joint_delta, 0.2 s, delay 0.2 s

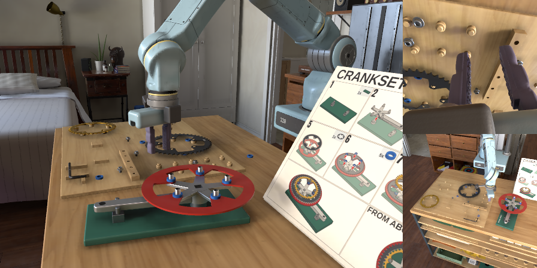R joints -7 53 13 83 -28 53 -100, 641 160 913, 0 1 -100, 93 36 1, 29. Torso joints 582. Base. Camera 822 866 1156, -34 -89 -29, -93 35 1

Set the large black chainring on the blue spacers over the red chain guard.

R587481492573518434503500 B500500500
